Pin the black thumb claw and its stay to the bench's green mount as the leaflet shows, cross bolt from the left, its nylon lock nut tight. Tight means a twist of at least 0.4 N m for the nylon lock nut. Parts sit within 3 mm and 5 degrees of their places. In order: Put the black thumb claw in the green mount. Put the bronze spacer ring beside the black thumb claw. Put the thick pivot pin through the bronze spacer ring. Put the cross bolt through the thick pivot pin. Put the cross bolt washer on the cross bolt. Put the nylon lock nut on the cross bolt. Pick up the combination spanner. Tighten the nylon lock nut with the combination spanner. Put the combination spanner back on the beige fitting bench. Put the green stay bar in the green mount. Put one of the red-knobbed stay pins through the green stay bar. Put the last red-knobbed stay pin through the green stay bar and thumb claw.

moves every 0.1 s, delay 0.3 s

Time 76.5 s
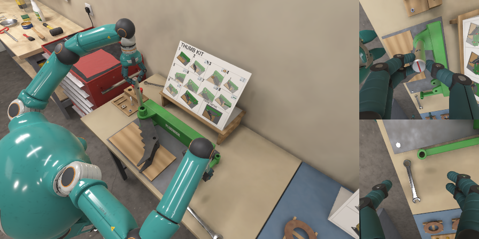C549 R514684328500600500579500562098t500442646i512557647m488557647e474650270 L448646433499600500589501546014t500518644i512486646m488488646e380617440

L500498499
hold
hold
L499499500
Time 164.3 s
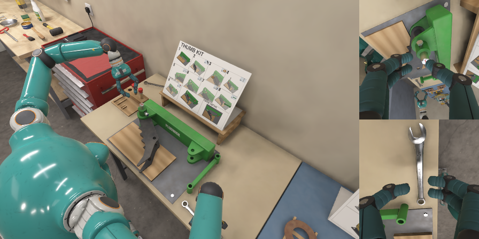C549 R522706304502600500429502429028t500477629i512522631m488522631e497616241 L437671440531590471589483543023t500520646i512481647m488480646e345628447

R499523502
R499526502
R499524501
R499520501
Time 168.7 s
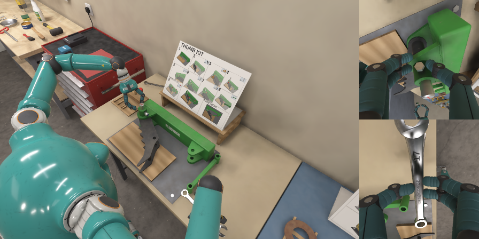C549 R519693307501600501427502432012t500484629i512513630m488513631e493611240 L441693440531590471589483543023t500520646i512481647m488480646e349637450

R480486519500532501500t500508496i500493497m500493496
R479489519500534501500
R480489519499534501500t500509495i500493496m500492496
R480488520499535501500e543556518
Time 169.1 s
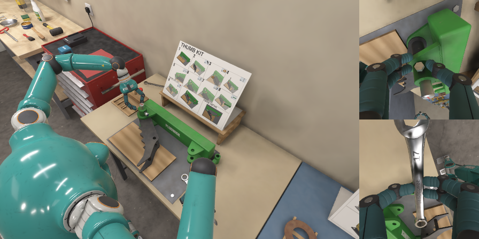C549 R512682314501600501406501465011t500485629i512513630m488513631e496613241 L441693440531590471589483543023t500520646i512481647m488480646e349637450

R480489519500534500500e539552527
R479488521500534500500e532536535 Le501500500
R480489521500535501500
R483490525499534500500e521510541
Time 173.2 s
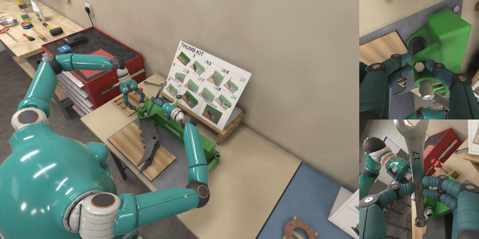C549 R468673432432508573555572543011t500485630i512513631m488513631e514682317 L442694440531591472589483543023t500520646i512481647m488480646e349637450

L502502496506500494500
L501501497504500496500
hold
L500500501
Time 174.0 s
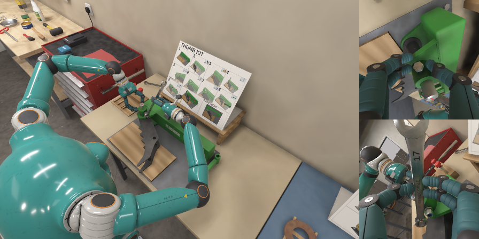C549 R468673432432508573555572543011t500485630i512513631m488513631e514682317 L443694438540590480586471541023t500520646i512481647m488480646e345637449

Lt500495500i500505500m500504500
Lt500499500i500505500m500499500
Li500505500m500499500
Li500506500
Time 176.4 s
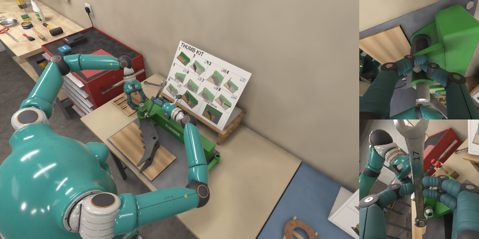C549 R468673433432508573555572543011t500485630i512513631m488513631e514682317 L443695439518589458590502544000t500510644i512504641m488484646e359639451

L499499499
hold
hold
R500502501
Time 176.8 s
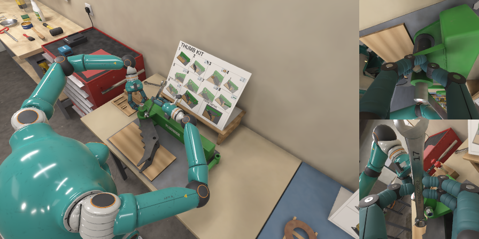C549 R468673433432508573555572543011t500485630i512513631m488513631e514682317 L443695439515588455590507544000t500510644i512504641m488484646e361639451

R501504503
R503506505
R504508506500499500500
R503509506
R502507506
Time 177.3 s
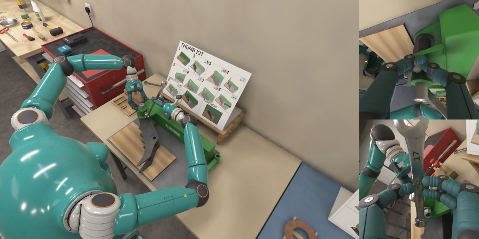C549 R469675434432508573555572543011t500485630i512513631m488513631e513683318 L443695439515588455590507544000t500510644i512504641m488484646e361639451

R500504504 Lt500479489
R499501502
R499499501
hold
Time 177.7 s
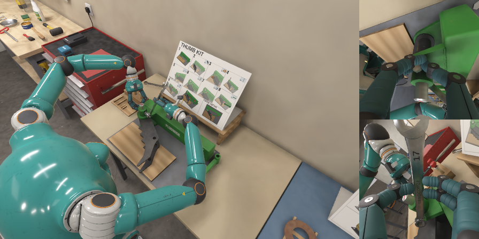C549 R470678437431508572554572543011t500485630i512513631m488513631e511684320 L443695439515588455590507544000t500510644i512504641m488484646e361639451

hold
hold
R499500500
R499499500500499501500
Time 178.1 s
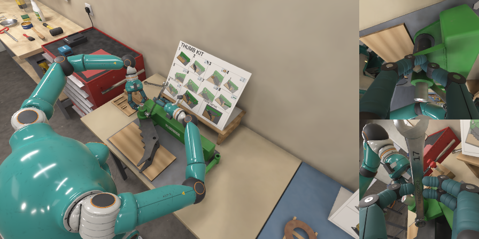C549 R470678437431509572554572543011t500485630i512513631m488513631e511684321 L443695439515588455590507544000t500510644i512504641m488484646e361639451

R498499501
R498499501501499500500
R498498500502499499500
R499498499502500498500
R498498498502500498500
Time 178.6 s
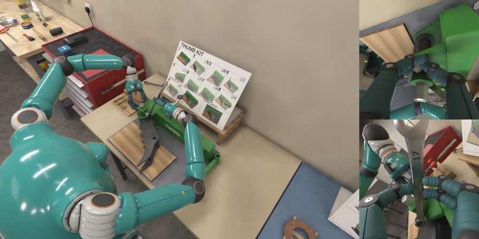C549 R469678437430508571553572544011t500485630i512513631m488513631e510685322 L443695439515588455590507544000t500510644i512504641m488484646e361639451

R498498498502500498500
R499500500501500500500
R501501501499500501500
R501502502497500502500
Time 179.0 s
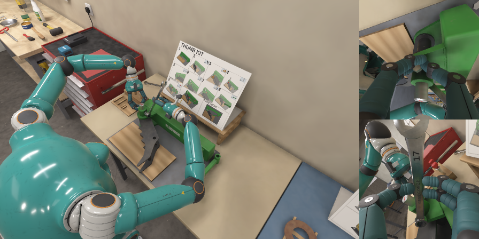C549 R468677437430507571555569547011t500485630i512513631m488513631e510685321 L443695439515588455590507544000t500510644i512504641m488484646e361639451

R501501502497500502500
R501502502497500503500
R501501501497500503500
R500501501
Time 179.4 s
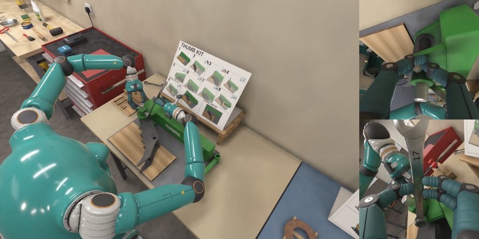C549 R469678438430508571553572545011t500485630i512513631m488513631e510685322 L443695439515588455590507544000t500510644i512504641m488484646e361639451

R499500500
R498499499501500499500
R498498499502500498500
R498498499
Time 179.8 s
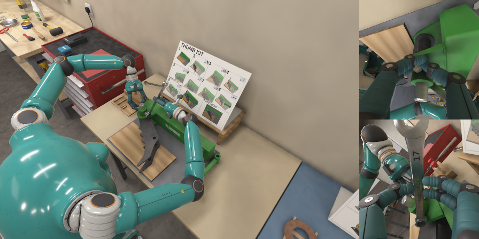C549 R469678438430508571551575543011t500485630i512513631m488513631e510685323 L443695439515588455590507544000t500510644i512504641m488484646e361639451

R499499499501500499500 Lm500525488
R499499499
hold
hold
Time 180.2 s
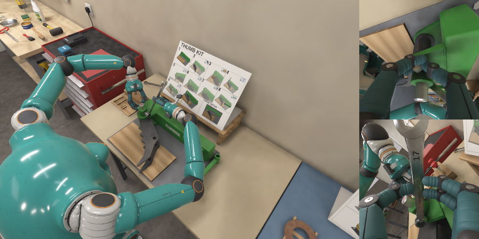C549 R469678438430508571553572544011t500485630i512513631m488513631e510685323 L443695439515588455590507544000t500510644i512504641m488484646e361639451

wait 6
R500499499
R501499498
hold
hold
R499499500501500500500
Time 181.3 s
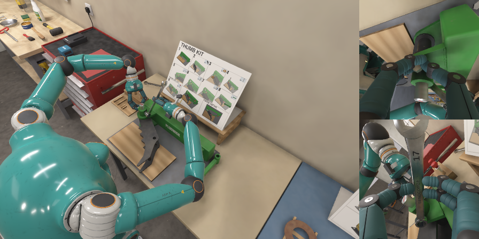C549 R469678438430508571553572544011t500485630i512513631m488513631e510685322 L443695439515588455590507544000t500510644i512505641m488484646e361639451

R498499500501500499500
R498499500501500499500
R499498500502500499500
R499498499502500499500e502498499
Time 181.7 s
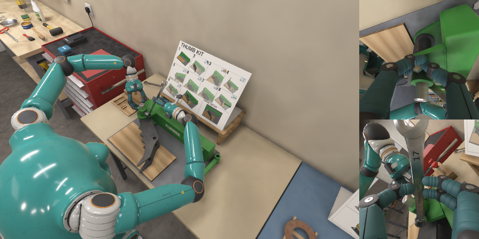C549 R468678438430508571553572545011t500485630i512513631m488513631e510685322 L443695439515588455590507544000t500510644i512505641m488484646e361639451

hold
R499499500
R499500501
R500501501499500501500
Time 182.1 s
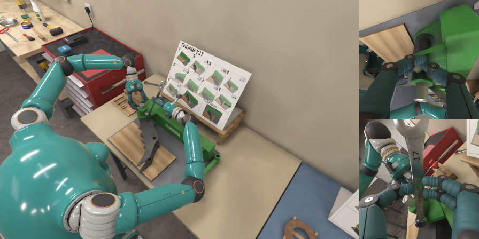C549 R468677437430507571554570546011t500485630i512513631m488513631e510684322 L443695439515588455590507544000t500510644i512505641m488484646e361639451

R500501501
R500501501499501501500
R500500501498501501500
R500500501498500502500
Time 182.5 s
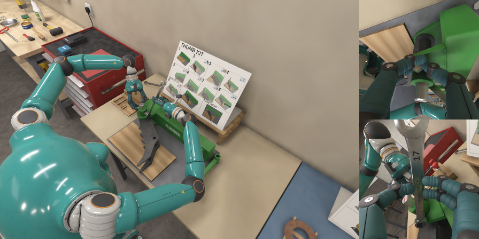C549 R468677438430507571553571546011t500485630i512513631m488513631e510684322 L443695439515588455590507544000t500510644i512505641m488484646e361639451

R500501501
R500501501499500501500
R501501501498500502500
hold
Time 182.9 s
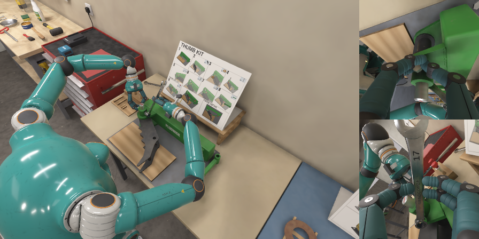C549 R468678438430508571552573544011t500485630i512513631m488513631e510684323 L443695439515588455590507544000t500510644i512505641m488484646e361639451

hold
R498499500501501499500
R498498499
R499498499502500499500t500508496i500492494
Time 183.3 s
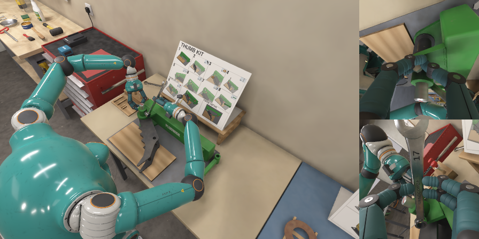C549 R469678439429508570551575543011t500485630i512513631m488513631e510684323 L443695439515588455590507544000t500510644i512505641m488484646e361639451

R499499499502500499500
R498499499502500499500
R498498499502500498500
hold
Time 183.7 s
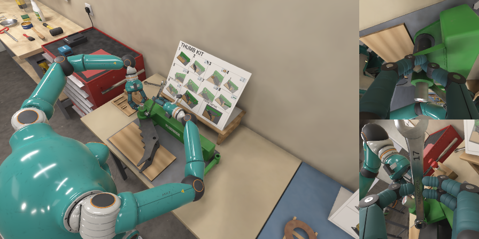C549 R468678438430507571552573544011t500484630i512513631m488513630e510684323 L443695439515588455590507544000t500510644i512505641m488484646e361639451

hold
R499499500
R499499501
R499500501
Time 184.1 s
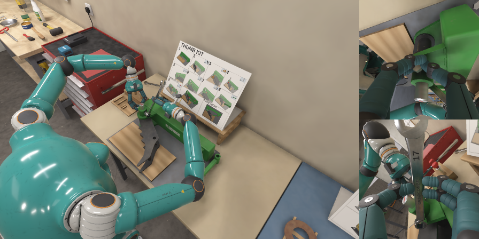C549 R468677438430508571553571545011t500484630i512513631m488513630e510684323 L443695439515588455590507544000t500510644i512505641m488484646e361639451

R500500501499501501500
R500500501
hold
R499500500 Lt500479490
hold
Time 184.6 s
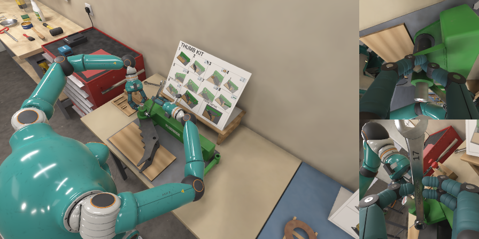C549 R468678439430508571553572544011t500484630i512513630m488513630e510684323 L443695439515588455590507544000t500510644i512505641m488484646e361639451

hold
R500500499
hold
R502500498501501501500
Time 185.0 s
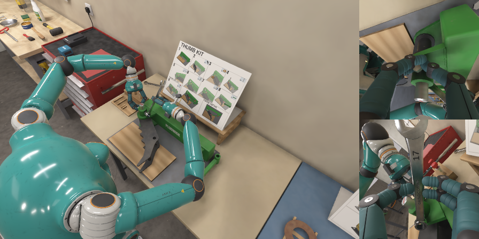C549 R468678439430508571553572544011t500484630i512513630m488513630e510684323 L443695439515588455590507544000t500510645i512505641m488484646e361639451

R503500498
R503500498502502502500
R503500498503503502500
R502500498502503502500
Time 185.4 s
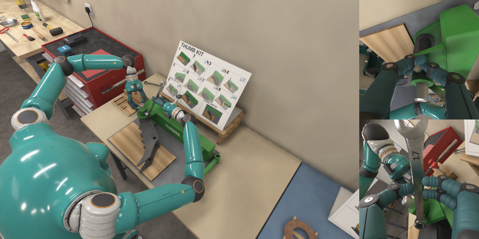C549 R468678438431507572553572544011t500484630i512513630m488512630e510685322 L443695439515588455590507544000t500510645i512505641m488485646e361639451

hold
hold
hold
hold
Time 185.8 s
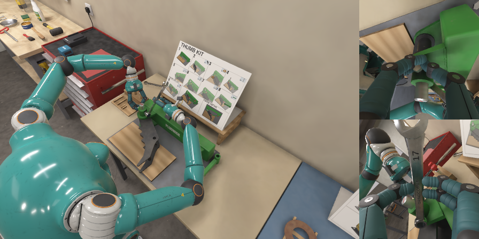C549 R469678437433503574553573544011t500484630i512513630m488512630e510687320 L443695439515588455590507544000t500510645i512505641m488485646e361639451

R500500500501499500500t500509495i500493496m500492496
R500500501501498500500 Lt500478488i500508495m500525488
R499500501500498500500
R498499501500498500500
R498499501501498500500
R498499501
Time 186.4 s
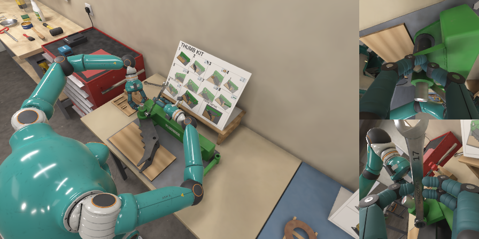C549 R469678438432503573552572546011t500484630i512513630m488512630e509688321 L443695439515588455590507544000t500510645i512505641m488485646e361639451

R498499500501499500500
R498499500
R499500501
hold
